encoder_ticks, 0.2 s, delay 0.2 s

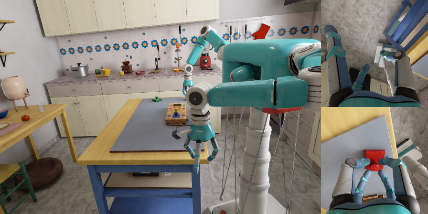R joints 27 121 -84 115 105 -31 -100, 168 -610 54, 0 0 -100, -8 100 0, 30, tips 0 -22 123, 21 0 123, 0 21 122, -21 0 122. L joints 69 63 -68 94 -93 85 9, 490 317 131, 0 0 -100, 81 -58 0, 38, tips 0 25 123, 92 0 112, 0 -26 123, -96 0 109. Torso joints 518. Base. Camera 728 839 518, -20 -92 -34, -97 24 -9
2354,3423,1094,3359,3243,1691,914,30,0,-22,123,21,0,123,0,21,122,-21,0,122,2830,2764,1270,3116,995,3011,2152,38,0,25,123,92,0,112,0,-26,123,-96,0,109,518,0,0,2048

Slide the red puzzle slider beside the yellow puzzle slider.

2352,3419,1094,3356,3239,1693,918,26,0,-19,122,18,0,123,0,18,123,-18,0,123,2830,2764,1270,3116,995,3011,2152,38,0,25,123,96,0,108,0,-26,123,-96,0,109,518,0,0,2048
